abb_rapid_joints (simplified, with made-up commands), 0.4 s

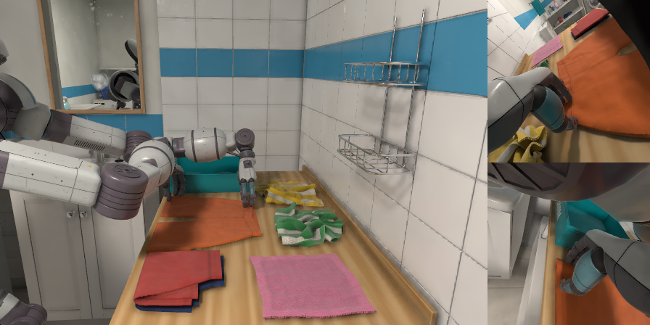R joints 99 -4 -88 86 -128 59 -151, 599 410 26, 1 0 -100, 44 90 0, 45, tips 22 25 153, 30 90 155, 6 91 154. L joints 90 30 -38 47 84 -90 -79, 894 310 31, 0 -1 -100, -9 100 -1, 45, tips 22 -25 153, 30 -90 155, 6 -90 154. Torso joints 412. Base. Camera 732 -986 543, 11 96 -26, 99 -12 1
T_ROB_R: MoveAbsJ [98.7,-3.8,-87.8,85.6,-128.1,58.7,-150.8], v10, fine, tool0;
T_ROB_R: g_MoveTo 45.2;
T_ROB_R: Set_thumb [21.6,24.8,153.3];
T_ROB_R: Set_index [29.6,90.4,155.0];
T_ROB_R: Set_middle [6.0,90.5,154.5];
T_ROB_L: MoveAbsJ [90.0,29.5,-37.8,47.2,83.9,-90.2,-79.5], v10, fine, tool0;
T_ROB_L: g_MoveTo 45.2;
T_ROB_L: Set_thumb [21.7,-24.8,153.3];
T_ROB_L: Set_index [29.7,-90.3,155.0];
T_ROB_L: Set_middle [6.0,-90.4,154.5];
Set_torso [411.5];
Set_base [0.0,0.0,0.0];

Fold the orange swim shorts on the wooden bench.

T_ROB_R: MoveAbsJ [98.3,-3.9,-88.1,85.3,-128.5,58.3,-150.8], v20, fine, tool0;
T_ROB_R: Set_thumb [21.5,25.0,153.3];
T_ROB_R: Set_index [29.7,89.6,155.0];
T_ROB_R: Set_middle [5.9,91.2,154.5];
T_ROB_L: MoveAbsJ [89.7,29.3,-37.8,46.8,83.8,-89.8,-80.0], v20, fine, tool0;
T_ROB_L: g_MoveTo 45.1;
T_ROB_L: Set_thumb [21.6,-25.1,153.3];
T_ROB_L: Set_index [29.7,-89.6,155.0];
Set_base [0.1,-0.2,0.0];
